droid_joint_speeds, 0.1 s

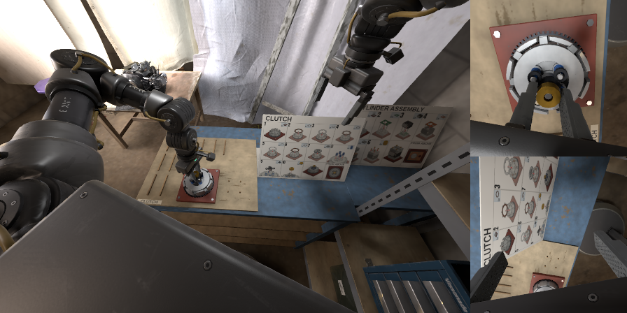R joints 134 -5 -139 74 -49 56 -145, 590 -66 402, 0 0 -100, -71 -70 0, 110. L joints 97 51 -119 133 -69 -12 -100, 368 321 117, 0 0 -100, -100 -1 0, 28. Torso joints 786. Base. Head 24 52. Camera 119 31 675, 56 25 -79, 41 -91 0

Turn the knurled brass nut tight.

[0.00, 0.00, 0.00, 0.00, 0.00, 0.00, 0.00, 0.00, -0.01, 0.00, 0.01, 0.00, -0.01, 0.00, -0.15, 1.00, 0.000, 0.000, 0.000, 0.00, 0.00, 0.00]
